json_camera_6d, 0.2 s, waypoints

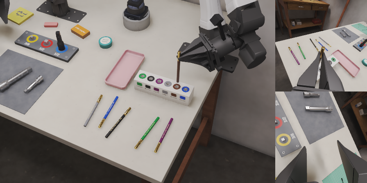R -471 -234 1248, 11 98 16, -63 20 -75, 75. L 120 -95 1028, -88 48 5, -35 -72 60, 7. Camera 890, -4 -65 -76
{"right": {"position": [-0.471, -0.234, 1.248], "rotation": [0.770, 0.017, -0.638, -0.628, 0.198, -0.752], "gripper": 0.075}, "left": {"position": [0.120, -0.095, 1.028], "rotation": [-0.320, -0.510, -0.799, -0.355, -0.717, 0.600], "gripper": 0.007}}

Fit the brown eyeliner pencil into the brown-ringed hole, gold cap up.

{"right": {"position": [-0.471, -0.234, 1.248], "rotation": [0.770, 0.017, -0.638, -0.628, 0.198, -0.753], "gripper": 0.075}, "left": {"position": [0.120, -0.089, 1.035], "rotation": [-0.321, -0.519, -0.792, -0.349, -0.713, 0.608], "gripper": 0.000}}
